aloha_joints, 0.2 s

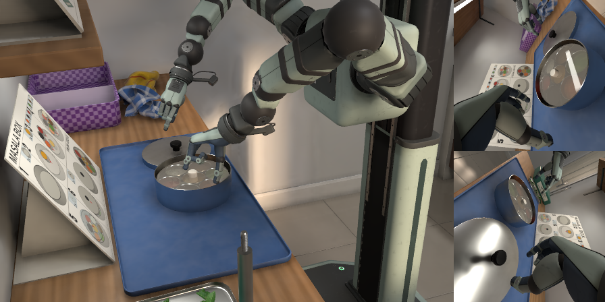R joints 148 60 15 128 16 3 -104, 455 -238 100, 31 -12 -94, 47 88 5, 29, tips 13 11 104, 13 68 105, 5 37 63, -8 34 56. L joints 132 36 40 134 21 29 -66, 457 93 117, 32 7 -94, -61 78 -15, 47, tips 13 1 104, 13 -79 105, 6 -37 62, -8 -34 55. Torso joints 642. Base. Camera 690 1056 655, -26 -86 -44, -95 31 -4
[2.301, 0.624, 0.697, 2.331, 0.372, 0.498, -1.148, 0.58, 0.013, 0.001, 0.104, 0.013, -0.079, 0.105, 0.006, -0.037, 0.062, -0.008, -0.034, 0.055, 2.585, 1.040, 0.256, 2.228, 0.280, 0.054, -1.807, 0.36, 0.013, 0.011, 0.104, 0.013, 0.068, 0.105, 0.005, 0.037, 0.063, -0.008, 0.034, 0.056, 0.642, 0.000, 0.000, 0.000]

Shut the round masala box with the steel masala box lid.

[2.359, 0.792, 0.613, 2.373, 0.366, 0.531, -1.164, 0.59, 0.013, 0.001, 0.105, 0.013, -0.080, 0.105, 0.006, -0.037, 0.063, -0.008, -0.034, 0.055, 2.568, 1.001, 0.268, 2.217, 0.279, 0.008, -1.849, 0.36, 0.013, 0.011, 0.104, 0.013, 0.068, 0.105, 0.005, 0.036, 0.063, -0.008, 0.035, 0.056, 0.642, 0.000, 0.000, 0.000]
